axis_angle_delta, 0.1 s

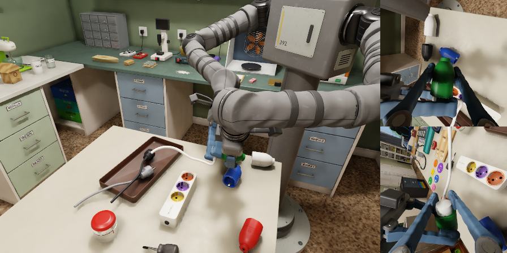R 616 185 925, 61 60 -52, -1 -65 -76, 24. L 557 200 907, -37 -36 -86, 62 59 -52, 41. Camera 956 603 1345, -45 -72 -53, -85 53 1

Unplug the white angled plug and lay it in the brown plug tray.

right position: 1.4 -0.9 0.6; rotation: -0.35 -0.72 -0.60 1.0; gripper: 0.0
left position: -0.6 0.3 -0.5; rotation: 0.34 0.94 -0.05 0.6; gripper: 3.2
